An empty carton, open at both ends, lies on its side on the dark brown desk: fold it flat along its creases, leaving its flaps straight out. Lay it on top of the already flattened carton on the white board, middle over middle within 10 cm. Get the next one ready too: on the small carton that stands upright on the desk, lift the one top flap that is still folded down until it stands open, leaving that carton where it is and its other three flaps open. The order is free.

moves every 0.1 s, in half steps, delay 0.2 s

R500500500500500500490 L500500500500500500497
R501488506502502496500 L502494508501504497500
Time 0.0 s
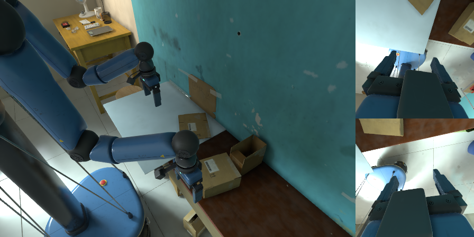C542 R497664345500600500553500415094e419616357 L461643447500600500553500415094e385609449

R504472519506506490471 L508488518499510494491
R506454531508512482500 L515480533498518489500
R509438543511514475460 L521472544498524485493
R512428549513516471470 L522468550499528482500
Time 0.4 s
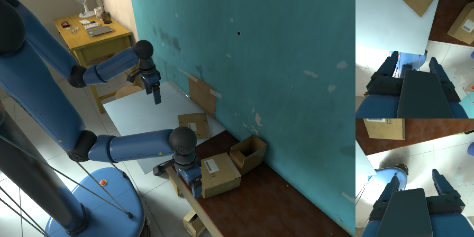C542 R498659349508600503549499413076e416617358 L463641451504600499546497411085e385609451

R512424549515518470467 L524466553499528482494
R513438546513518471500 L524466553499528482500
R518456543513516471494 L526466552499530482494
R518488531510512478500 L525468550499530482500
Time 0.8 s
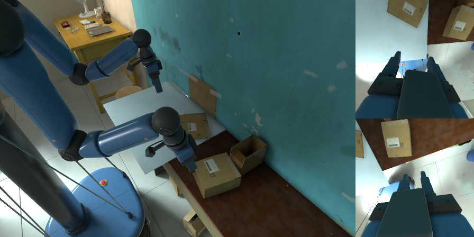C542 R501643359530595510537498407028e409617359 L468633462517598495525491404072e386609456

R514522517506506487500 L525466550501528481494
R510530506 L525466550501528481500
R504514500502502499500 L525468550499528482494
R500502500 L527470551499528482500
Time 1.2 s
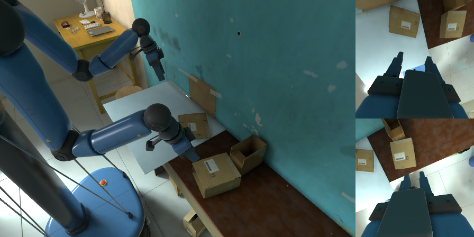C542 R504645364541590513531500405026e404617359 L474626473529595489501489401060e388607461

L531470554499530482494
R500500500 L532474555499530482500
L535474556499528482494
L540476558499528482500
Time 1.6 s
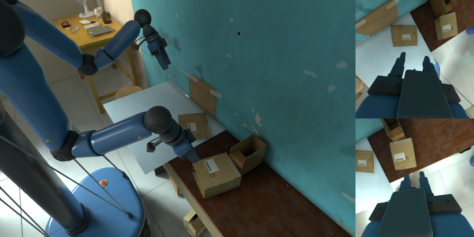C542 R504645364542590513530500405026e404617359 L480620484538591482480489403048e391604467

L546480559499528482495
L549484561499528482500
L553486564499530482495
L553486564499528482500
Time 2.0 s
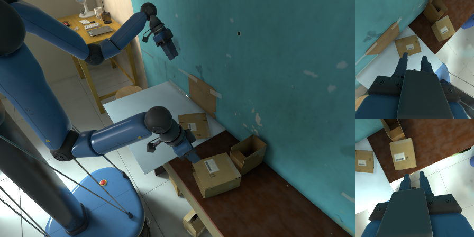C542 R504645364542590513530500405026e404617359 L489616497544585471458491410037e397598477

L552488562500526484500
L544490553501522486500
L534492538500516488500
L519496521500510493500
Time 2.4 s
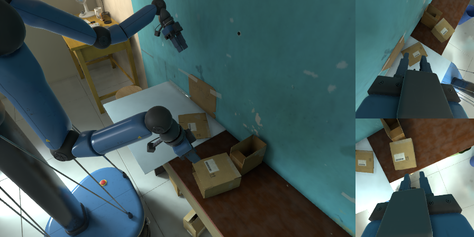C542 R504645364542590513530500405026e404617359 L502613512548578459437498422032e408580492

L507498508501504497497
L500498500502500499497
L499500498500498500497
hold
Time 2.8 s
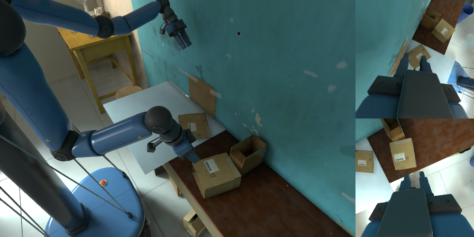C542 R504645364542590513530500405026e404617359 L504612515548576457433500425032e411574495

L500500500
hold
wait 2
R500504500 L500504500
R500512500e500514500 L500512500e502512499
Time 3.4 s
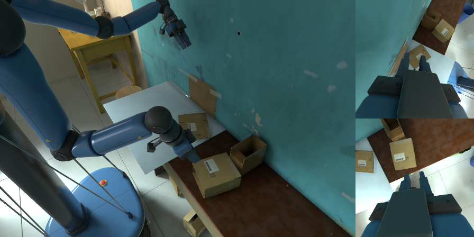C542 R504645364542590513530500405026e404617359 L504612515548576457434500425029e410575494

R498522501e500526500 L500520500e500524500
R500528500e500532500 L499530498e500532500
R500534500e500534500 L500536500e500534500
R500542500e497538499 L500542500e500538500
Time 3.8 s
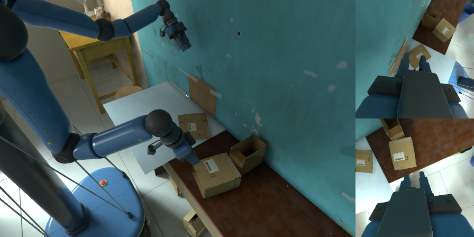C542 R504650364542590513530500405026e404622359 L504617515548576457434500425029e410579494

R500550500e496540500 L500548500e500540500
R500544500e497540499 L499544498e500540500
R500538500e500540500 L499538498e500540500
R500536500e500540500 L500536500e500538500
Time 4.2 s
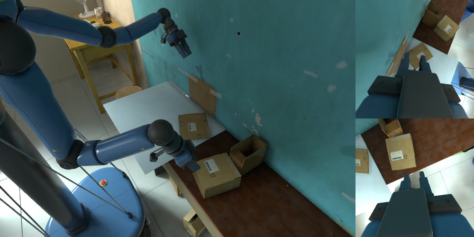C542 R504660364542590513530500405026e403631359 L504627514548576457434500425029e410588494

R499538498e498540501 L500538500e500538500
R499540498e498540501 L500540500e500538500
R500538500e500540500 L500538500e500538500
R498538501e500540500 L500538500e500540500
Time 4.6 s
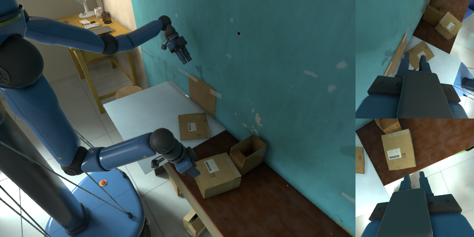C542 R504669364542590513530500405026e403639359 L505636514548576457434500425029e410596494

R500538500e500540500 L498538501e500540500
R500540500e500540500 L498540501e500540500
R500538500e500540500 L500540500e500540500
R500538500e500540500 L499538498e502540499
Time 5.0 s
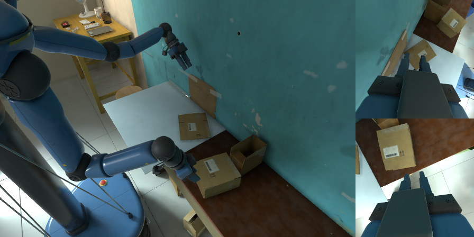C542 R504678364542590513530500405026e403648359 L504645515548576457434500425029e410605494

R500536500e500540500 L499536498e500538500
R500538500e500540500 L500538500e500538500
R500538500e500540500 L500538500e500538500
R500538500e500540500 L500536500e500538500
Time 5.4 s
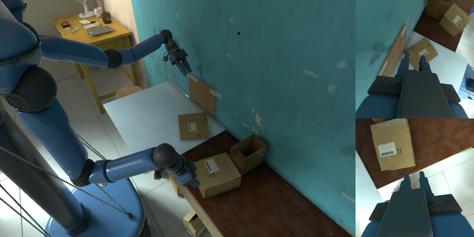C542 R504685364542590513530500405026e403655359 L504653514548576457434500425029e410612494

R500538500e498540501 L500538500e500538500
R500540500e498540501 L500540500e500540500
R500540500e498540501 L500540500e500540500
R500540500e498540501 L500540500e500540500
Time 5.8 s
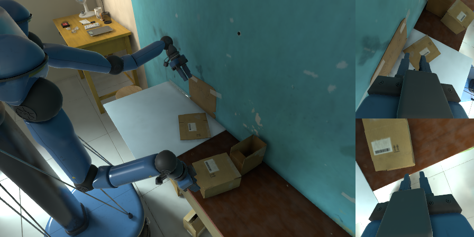C542 R504696364542590513530500405026e404666359 L505662515548576457434500425029e410623494

R500538500e500540500 L500538500e500540500
R497538499e500540500 L499538498e500540500
R499536498e500540500 L499538498e500540500
R500538500e500540500 L498538501e500540500
